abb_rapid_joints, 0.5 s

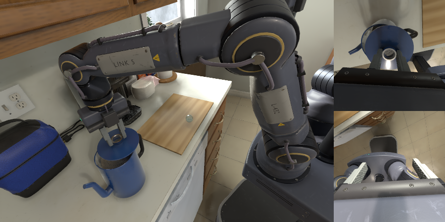R joints -53 -3 -7 94 -14 103 45, 268 -115 345, 0 0 -100, 0 -100 0, 110. L joints 38 15 0 71 -16 83 -38, 374 551 210, 0 0 -100, 0 -100 0, 33. Torso joints 548. Base. Camera 2 613 549, 65 -44 -62, -62 -77 -11
T_ROB_R: MoveAbsJ [-53.3,-2.7,-7.3,93.9,-14.5,103.1,44.6], vmax, fine, tool0;
T_ROB_R: g_MoveTo 110.0;
T_ROB_L: MoveAbsJ [37.6,14.5,-0.3,70.6,-15.8,82.6,-37.7], vmax, fine, tool0;
T_ROB_L: g_MoveTo 32.5;
Set_torso [547.9];
Set_base [0.0,0.0,0.0];

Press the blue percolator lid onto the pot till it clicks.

T_ROB_L: MoveAbsJ [39.4,17.0,-1.1,67.3,-15.0,82.8,-40.3], vmax, fine, tool0;
T_ROB_L: g_MoveTo 1.0;
Set_base [0.0,0.1,0.0];
